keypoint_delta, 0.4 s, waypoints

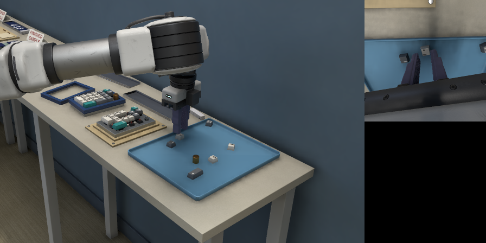R 13 552 1065, -1 100 0, 59 1 81, 21. Base. Camera 593, 1 45 89, 100 -3 0

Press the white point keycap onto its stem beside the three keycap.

R498524502502501500503500499 B500500500
